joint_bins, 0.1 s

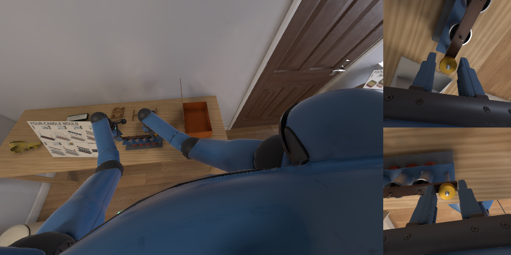R joints -31 32 60 0 -92 -138, 548 59 956, 0 -1 -100, -20 -98 1, 36. L joints 8 32 60 0 -92 80, 616 289 953, 0 0 -100, -100 5 0, 37. Torso joints 830. Base. Camera 92 -24 1739, 46 -18 -87, -37 -93 0

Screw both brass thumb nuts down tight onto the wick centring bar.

128 128 127 128 128 128 0 128 128 127 128 128 128 0 128 128 128 128
